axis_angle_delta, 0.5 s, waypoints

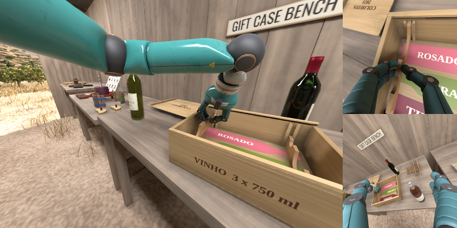R 290 -305 510, 87 24 -43, 4 -91 -42, 126, tips 0 -75 146, 12 74 147, -12 74 147. L 551 235 91, 37 40 -84, 32 -90 -28, 4, tips 0 10 146, 12 -10 147, -12 -11 147. Base. Head 44 21. Camera 175 64 256, 67 65 -35, 70 -72 0

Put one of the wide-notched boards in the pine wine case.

right position: 0.0 0.0 0.1
left position: 0.1 0.1 -4.3; rotation: 0.61 0.28 -0.75 0.1; gripper: 0.0; thumb: 0.0 -0.7 -0.2; index: 0.0 1.1 -0.5; middle: 0.0 0.7 -0.2
base: 0.0 0.1 0.0
head: -0.2 0.0
